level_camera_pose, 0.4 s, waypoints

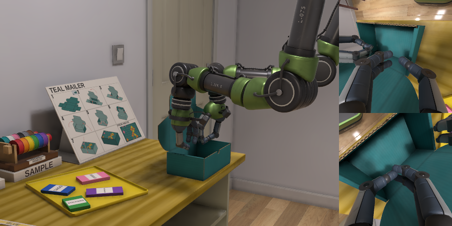R 119 389 1442, -41 88 -26, -77 -48 -42, 0, tips 0 -4 141, 12 2 143, -12 2 143. L 65 365 1326, 23 84 50, -47 54 -70, 12, tips 0 15 145, 12 -14 146, -12 -14 146. Base. Camera 478, 0 20 98, 100 -1 0
R530597610459588474423452458000t500500500i500500500m500500500 L516591582523584550453554430012t500500500i500500500m500500500 B500500500

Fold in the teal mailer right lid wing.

R537593618466586461451449430004t500493505i500508504m500508504 L516593583524582553454557432005t500497500i500505499m500505499
